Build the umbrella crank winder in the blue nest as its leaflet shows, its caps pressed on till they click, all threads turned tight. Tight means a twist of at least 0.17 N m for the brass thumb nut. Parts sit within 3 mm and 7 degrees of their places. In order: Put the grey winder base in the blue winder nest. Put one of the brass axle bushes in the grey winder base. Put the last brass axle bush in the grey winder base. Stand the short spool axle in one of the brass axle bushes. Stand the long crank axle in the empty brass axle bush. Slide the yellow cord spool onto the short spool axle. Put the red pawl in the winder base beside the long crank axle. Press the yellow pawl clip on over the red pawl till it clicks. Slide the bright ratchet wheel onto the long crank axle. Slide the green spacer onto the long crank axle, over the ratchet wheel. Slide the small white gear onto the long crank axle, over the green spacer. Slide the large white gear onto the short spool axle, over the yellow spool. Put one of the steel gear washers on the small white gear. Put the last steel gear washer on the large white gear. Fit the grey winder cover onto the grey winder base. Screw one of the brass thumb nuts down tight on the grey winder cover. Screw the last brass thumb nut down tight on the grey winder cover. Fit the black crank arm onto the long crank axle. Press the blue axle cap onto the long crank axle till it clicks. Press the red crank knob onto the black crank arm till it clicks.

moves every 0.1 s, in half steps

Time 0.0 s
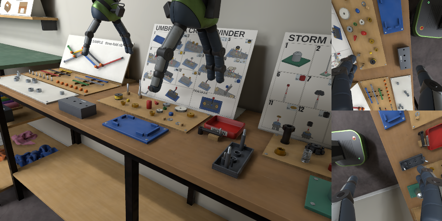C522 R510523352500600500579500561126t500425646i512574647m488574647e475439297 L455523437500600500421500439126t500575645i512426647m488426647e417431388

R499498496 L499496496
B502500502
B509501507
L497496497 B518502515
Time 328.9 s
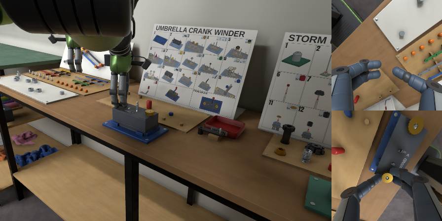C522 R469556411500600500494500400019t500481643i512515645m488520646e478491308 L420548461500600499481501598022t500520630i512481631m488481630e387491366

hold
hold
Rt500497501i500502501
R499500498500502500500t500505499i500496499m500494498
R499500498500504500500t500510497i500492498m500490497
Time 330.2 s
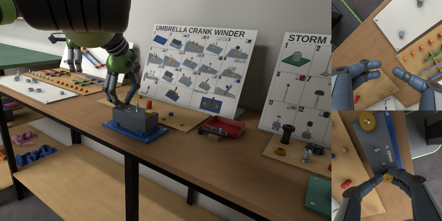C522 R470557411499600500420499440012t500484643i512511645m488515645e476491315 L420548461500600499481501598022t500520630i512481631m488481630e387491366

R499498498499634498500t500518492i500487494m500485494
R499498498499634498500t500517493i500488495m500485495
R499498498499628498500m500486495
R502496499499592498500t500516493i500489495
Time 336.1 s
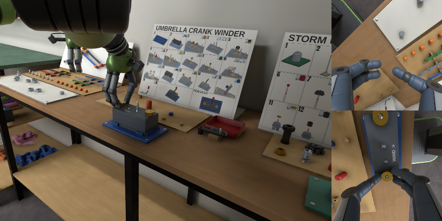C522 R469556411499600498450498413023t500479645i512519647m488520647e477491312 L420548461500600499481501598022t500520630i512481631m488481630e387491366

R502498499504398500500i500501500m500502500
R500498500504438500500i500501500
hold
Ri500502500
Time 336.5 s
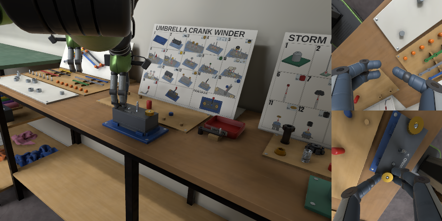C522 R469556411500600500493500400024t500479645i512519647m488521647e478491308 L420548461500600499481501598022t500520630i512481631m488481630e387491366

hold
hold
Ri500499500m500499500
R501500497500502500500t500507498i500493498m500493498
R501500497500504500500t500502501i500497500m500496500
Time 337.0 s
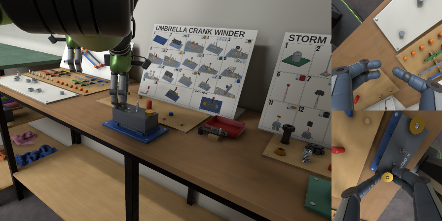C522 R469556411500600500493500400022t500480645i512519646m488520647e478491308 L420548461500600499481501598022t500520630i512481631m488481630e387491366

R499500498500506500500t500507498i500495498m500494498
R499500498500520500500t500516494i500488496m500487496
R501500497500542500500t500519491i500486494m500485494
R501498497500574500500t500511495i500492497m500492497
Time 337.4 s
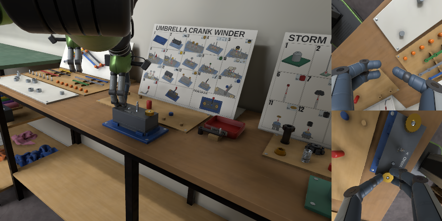C522 R469556411500600500482500402012t500485644i512514645m488515645e478491309 L420548461500600499481501598022t500520630i512481631m488481630e387491366

R500498496500600500500t500512495i500492497m500490497
R501498497500618500500t500511496i500492498m500491497
R501498497502628499500t500512496m500490497
R501498497502632499500t500513495i500490497m500489496
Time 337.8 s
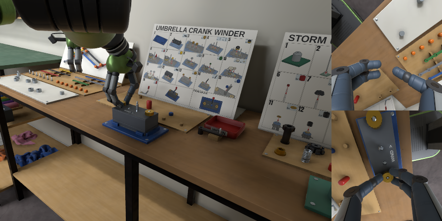C522 R469556411499600500426499433013t500485644i512514645m488515646e476491315 L420548461500600499481501598022t500520630i512481631m488481630e387491366

R501498497501632497500t500515494
R499498498499632498500t500513495
R499498498499626498500t500512496i500492497m500491497
R499498498499592498500t500510496i500493497m500492497
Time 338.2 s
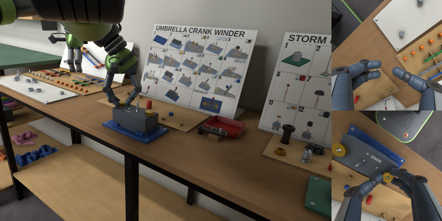C522 R469557411500600501400500506012t500485644i512513645m488515646e473488328 L420548461500600499481501598022t500520630i512481631m488481630e387491366

Ri500494498
R501498497498516501500t500509497m500493498
R501498497t500508497i500494498m500494498
Ri500495498
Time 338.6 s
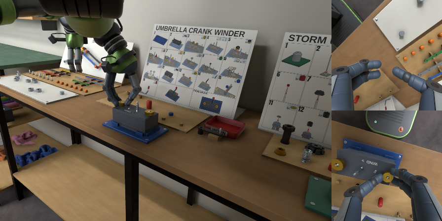C522 R470556411500600500404500526013t500485644i512514645m488515646e472487332 L420548461500600499481501598022t500520630i512481631m488481630e387491366

Rt500506498i500496499m500495498
Rt500502499i500498499m500498499
R499498498500498500500t500499500i500501500m500501500
R499498498500496500500t500498500i500502500m500502500
R499498498500490500500t500497500i500503500m500503500
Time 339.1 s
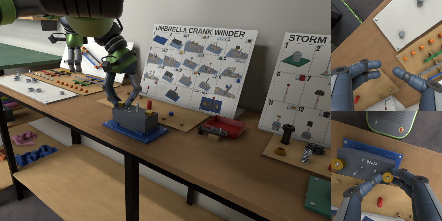C522 R469556411500600500403500525017t500482645i512516646m488517646e472487332 L420548461500600499481501598022t500520630i512481631m488481630e387491366

R499500498500454500500
R500500500501408502500
R501500497501374502500
R501498497502358499500i500501500
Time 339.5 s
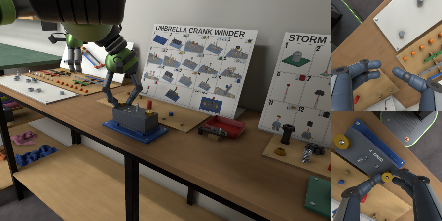C522 R469556411499600499404499471021t500480644i512518646m488519646e473489325 L420548461500600499481501598022t500520630i512481631m488481630e387491366

R501498497502356499500
R500498500504356498500
R500498500504364500500
R500500500504372500500
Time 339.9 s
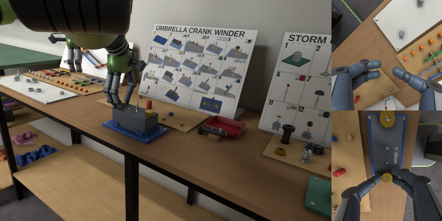C522 R469556411500600498459499409022t500480645i512518646m488519646e477491312 L420548461500600499481501598022t500520630i512481631m488481630e387491366

R501498502505398502500
R501498502503438503500
hold
Rt500499500i500501500m500501500
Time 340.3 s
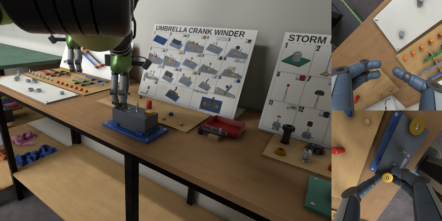C522 R469556411499600500494500400021t500480645i512518646m488519646e478491308 L420548461500600499481501598022t500520630i512481631m488481630e387491366

R499500498502498499500t500499501i500502501
Rt500498501
hold
hold
Ri500501500
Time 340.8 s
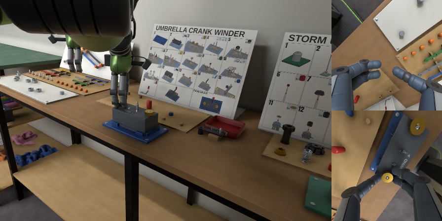C522 R469556411500600501494501400024t500479645i512520646m488520646e478491308 L420548461500600499481501598022t500520630i512481631m488481630e387491366

Rt500499500
R499500498
R498500496
hold
R499500498498500501500
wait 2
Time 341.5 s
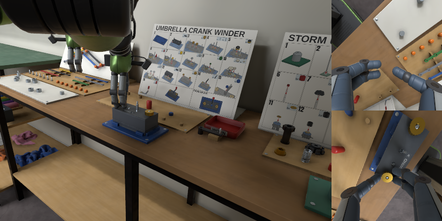C522 R469556411500600500494500400025t500478645i512520646m488520646e478491308 L420548461500600499481501598022t500520630i512481631m488481630e387491366

R499500498500502500500t500502500i500497500m500498500
Rt500504500i500496500m500496500
R499500498500504500500
R501500497500508500500t500503499m500498499
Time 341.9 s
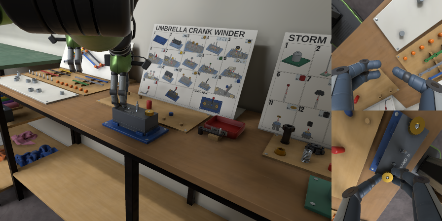C522 R469556411500600500493500400019t500481645i512517646m488518646e478491308 L420548461500600499481501598022t500520630i512481631m488481630e387491366

R501500497500522500500t500511496i500492497m500492497
R501500497500542500500t500518492i500486495m500486495
R499500498500572500500t500519491i500485494m500485494
R501500497500600500500t500515493i500489496m500488496
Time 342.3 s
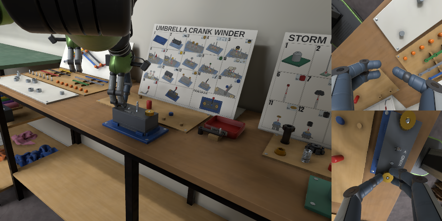C522 R469557411499600499471499404012t500485644i512513645m488515645e478491310 L420548461500600499481501598022t500520630i512481631m488481630e387491366

R501498497500618500500t500511496i500492497m500491497
R501498497501628497500t500512496i500491497m500490497
R499498498501632497500t500514495i500490496m500489496
R499498498499632498500t500515494i500489496m500488496
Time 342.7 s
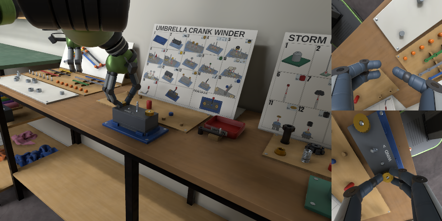C522 R469557411499600500414499449012t500485644i512514645m488515645e475490318 L420548461500600499481501598022t500520630i512481631m488481630e387491366

R498498496499632498500t500514494i500490496m500489496
R498498496497628499500t500510496i500493497m500492497
R501498497497592499500
R501498497497550499500
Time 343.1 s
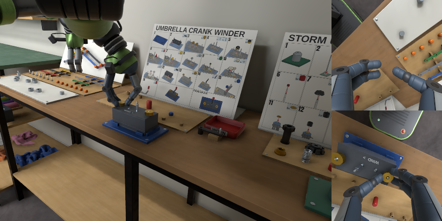C522 R469557411500600501402500519013t500485644i512514645m488515645e472487331 L420548461500600499481501598022t500520630i512481631m488481630e387491366

Ri500492497m500491497
Rt500507498i500494498m500494498
hold
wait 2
R499498498500498500500t500504499i500497499m500497499
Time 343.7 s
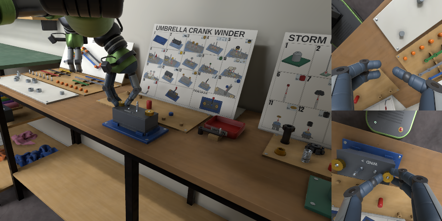C522 R469557411500600500404500527013t500484644i512514645m488515646e472487332 L420548461500600499481501598022t500520630i512481631m488481630e387491366

Rt500501500i500499500m500499500
R499500498500496500500t500499500i500501500m500501500
R501500497500488500500t500497500i500503500m500503500
R499500498501448502500
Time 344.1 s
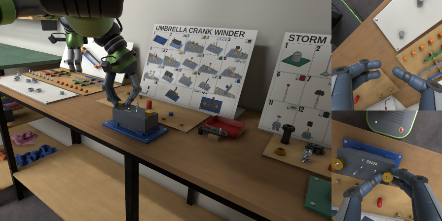C522 R469556411500600500403500524016t500483645i512516646m488517646e472487332 L420548461500600499481501598022t500520630i512481631m488481630e387491366

R499500498501404502500
R501500497500372500500
R501500497502358499500
R500500500502354499500
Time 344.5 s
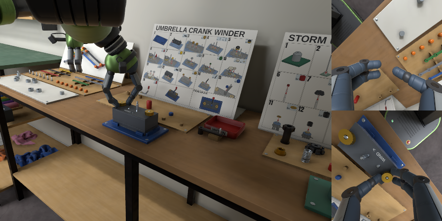C522 R469556411499600499409499459020t500481644i512517646m488519646e474490321 L420548461500600499481501598022t500520630i512481631m488481630e387491366

R500500500503354501500
R500500500503364501500
R500500500504374500500
R498500501504402500500
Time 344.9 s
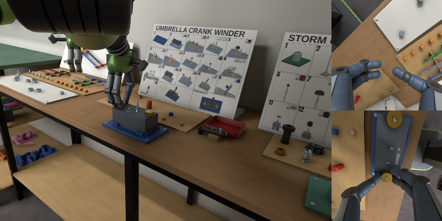C522 R469556411500600498468498405021t500480644i512517646m488519646e478491310 L420548461500600499481501598022t500520630i512481631m488481630e387491366

R498500501505440502500t500501500
R500500500
hold
Rt500501499
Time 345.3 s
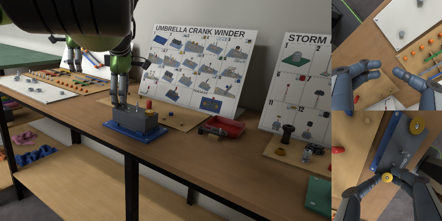C522 R469557411500600500494500400020t500481644i512517646m488519646e478491308 L420548461500600499481501598022t500520630i512481631m488481630e387491366

R499500498500500500500
Rt500499501i500502501m500501501
R499498498500502500500t500509497i500493498m500493498
R499498498500504500500t500520492i500485495m500485495
Rt500527486i500479491m500479491
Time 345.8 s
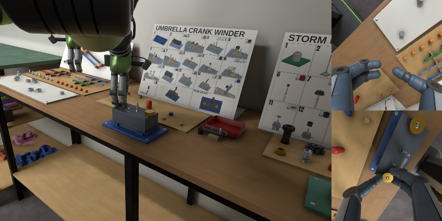C522 R469557411500600500493500400013t500485643i512514645m488516645e478491308 L420548461500600499481501598022t500520630i512481631m488481630e387491366

R499498498500514500500t500524487i500482492
R501498497500530500500t500523489m500480492
R501498497500558500500t500521490i500483493
R501498497500586500500m500481492
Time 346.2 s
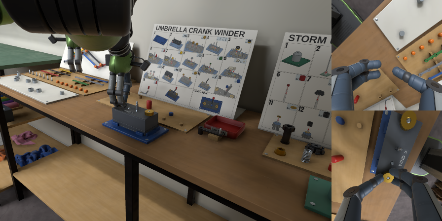C522 R469557411499600499471499404011t500486643i512514645m488515645e478491309 L420548461500600499481501598022t500520630i512481631m488481630e387491366

R501498497500610500500t500520491m500482493
R502498499501624497500t500519491i500484493m500483493
R502498499501630497500t500518492i500485494
R499498498501632497500i500486494m500484493
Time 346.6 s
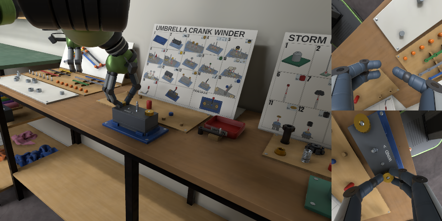C522 R470557411499600500414499449012t500486643i512513645m488515645e476490317 L420548461500600499481501598022t500520630i512481631m488481630e387491366

R499498498499632498500t500517493m500484494
R499498498499632498500i500487495m500485494
R501496497497612499500t500517493
R501496497497572499500
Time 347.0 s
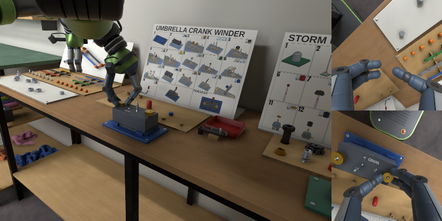C522 R470557411500600501402500519012t500485643i512513645m488515645e472488329 L420548461500600499481501598022t500520630i512481631m488481630e387491366

Rt500514494i500489496m500488495
Rt500513495m500488496
Ri500490496m500489496
hold
hold
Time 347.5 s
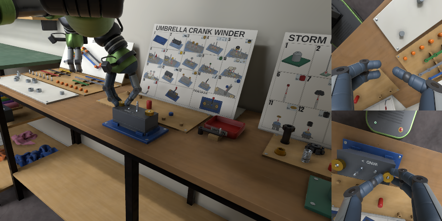C522 R470557411500600500404500527012t500485644i512514645m488516645e472487332 L420548461500600499481501598022t500520630i512481631m488481630e387491366

Rt500512495
R499496498i500491497m500489496
hold
Rt500511496
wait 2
R500498500502498499500t500506498i500495498m500494498
Rt500501500i500499500m500499500
R499498498500496500500t500499500i500502500m500502500
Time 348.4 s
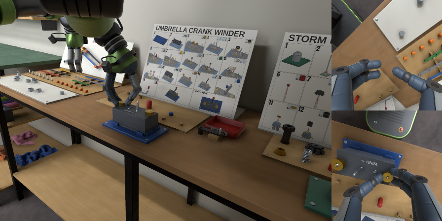C522 R469556411500600500403500526014t500484644i512514645m488516646e472487332 L420548461500600499481501598022t500520630i512481631m488481630e387491366

R499498498500488500500t500498500i500503500m500503500
R499498498500448500500
R500498500501404502500
R501500497500372500500t500500499
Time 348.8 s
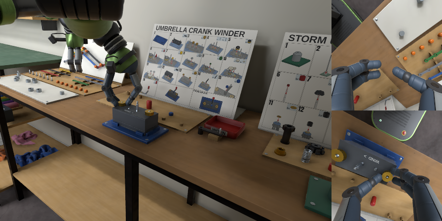C522 R469556411499600500400499500019t500481645i512517646m488518646e473488328 L420548461500600499481501598022t500520630i512481631m488481630e387491366

R501498497502360499500t500501499
R501498497502356499500
R501498497503356501500
R500498500503364501500
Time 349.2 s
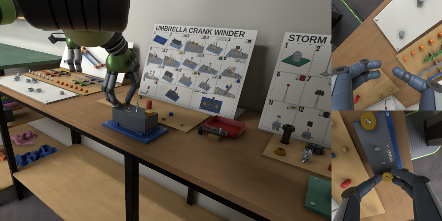C522 R469556411500600498435498424020t500481644i512517646m488519646e476491315 L420548461500600499481501598022t500520630i512481631m488481630e387491366

R500498500504374500500
R499498503504402500500t500502499
R500498500504442500500
R500498500
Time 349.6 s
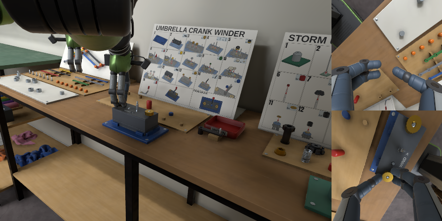C522 R469556411500600499491499400019t500482643i512517646m488519646e478491309 L420548461500600499481501598022t500520630i512481631m488481630e387491366

Rm500499500
hold
Rt500500501
Rt500496502i500502501m500501501
Rt500507498i500493498m500493498
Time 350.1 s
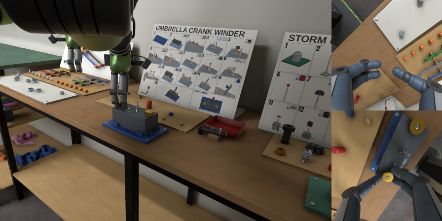C522 R469556411500600500494500400020t500481644i512518646m488519646e478491308 L420548461500600499481501598022t500520630i512481631m488481630e387491366

R500500496500502500500t500519492i500484494m500484494
R500500496500504500500t500527486i500478490m500477490
R499500498500514500500t500521489i500483493m500481492
R499498498500530500500t500516494i500488496m500485495
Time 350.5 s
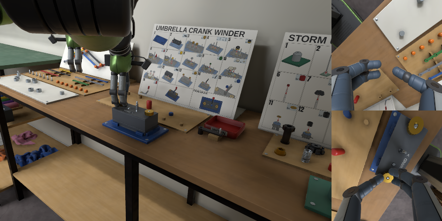C522 R469556411500600500489500401012t500485642i512513644m488516645e478491308 L420548461500600499481501598022t500520630i512481631m488481630e387491366

R499498498500558500500t500514495i500489497
R498498496500588500500t500516493i500487495m500483493
R499500498500610500500t500520490i500485493m500481492
R499500498502624499500i500485494
